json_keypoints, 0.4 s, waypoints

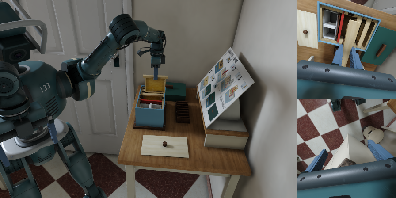R 347 -64 344, 0 0 -100, 0 100 0, 110. L 128 600 258, 0 0 -100, -68 73 0, 19. Base. Camera 844 -97 762, -62 56 -54, 66 75 1
{"right": {"points": [346.9, -63.6, 463.5, 346.7, -128.5, 343.5, 346.9, 1.5, 343.5]}, "left": {"points": [127.3, 599.6, 377.8, 114.3, 614.1, 257.8, 140.8, 585.9, 257.8]}, "base": [0.0, 0.0, 0.000]}

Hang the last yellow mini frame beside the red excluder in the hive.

{"right": {"points": [346.8, -63.5, 463.6, 346.7, -128.4, 343.6, 346.9, 1.6, 343.7]}, "left": {"points": [116.2, 587.2, 366.3, 108.9, 594.4, 246.3, 122.6, 579.8, 246.3]}, "base": [-0.1, 0.1, 0.000]}
